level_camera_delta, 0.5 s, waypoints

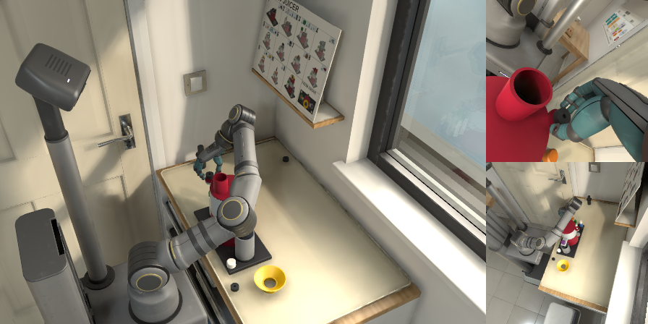R -107 940 1125, 0 100 0, -98 0 -22, 28, tips 13 19 105, 18 60 106, 3 60 106. Base. Camera 1177, 0 62 78, 100 0 0

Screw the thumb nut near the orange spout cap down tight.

R499499500500568500477t501515496i500490497m500493498 B500500500
